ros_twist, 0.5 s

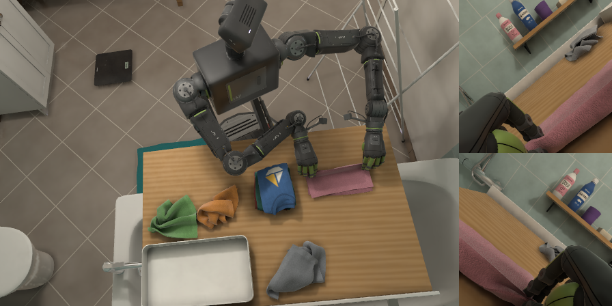R 462 98 884, 47 -9 -88, 86 -17 48, 3, tips 17 36 125, 22 53 126, 5 53 127, -13 47 122, -28 49 109. L 531 293 884, 41 -25 -88, -75 45 -48, 1, tips 15 -37 125, 21 -53 126, 9 -52 126, -12 -47 122, -28 -49 109. Base. Camera 805 -252 2248, -38 6 -92, 41 90 -11

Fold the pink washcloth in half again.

right_twist: {linear: {x: -0.001, y: 0.001, z: -0.002}, angular: {x: 0.00, y: -0.01, z: 0.00}}
right_gripper: {position: 0.000}
right_thumb: {thumb_x: 0.000, thumb_y: 0.000, thumb_z: 0.000}
right_index: {index_x: 0.000, index_y: 0.000, index_z: 0.000}
right_middle: {middle_x: 0.000, middle_y: 0.000, middle_z: 0.000}
right_ring: {ring_x: 0.000, ring_y: 0.000, ring_z: 0.000}
right_little: {little_x: 0.000, little_y: 0.000, little_z: 0.000}
left_twist: {linear: {x: -0.002, y: 0.000, z: -0.001}, angular: {x: 0.00, y: 0.00, z: 0.00}}
left_gripper: {position: 0.000}
left_thumb: {thumb_x: 0.000, thumb_y: 0.000, thumb_z: 0.000}
left_index: {index_x: 0.000, index_y: 0.000, index_z: 0.000}
left_middle: {middle_x: 0.000, middle_y: 0.000, middle_z: 0.000}
left_ring: {ring_x: 0.000, ring_y: 0.000, ring_z: 0.000}
left_little: {little_x: 0.000, little_y: 0.000, little_z: 0.000}
cmd_vel: {linear: {x: 0.000, y: 0.000}, angular: {z: 0.000}}
